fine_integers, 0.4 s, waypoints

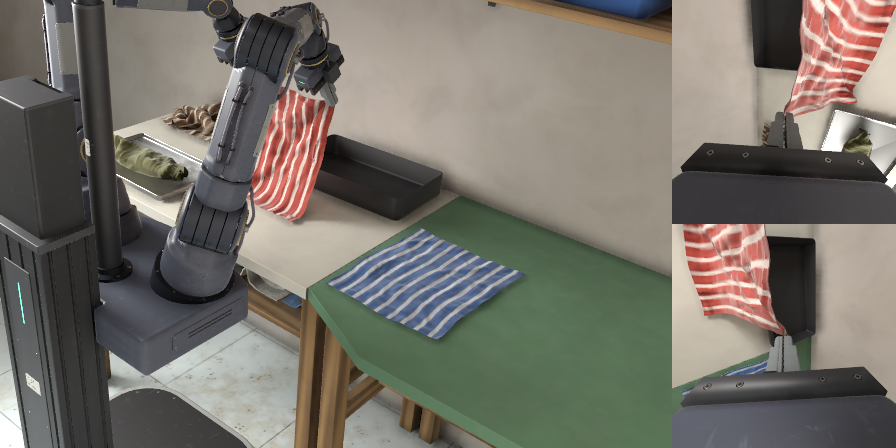R 502 -111 284, 51 0 -86, 86 0 51, 1. L 502 131 284, 52 0 -86, -86 0 -52, 2. Base. Camera -837 -1174 919, 69 53 -49, 63 -77 7
50206,-11147,28377,19147,19209,5305,83,50159,13144,28399,-19164,19111,-5347,188,0,0,0

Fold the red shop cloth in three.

50812,-11318,33655,17897,17935,6978,0,50831,12968,33818,-17875,17841,-6952,82,-3,0,-2
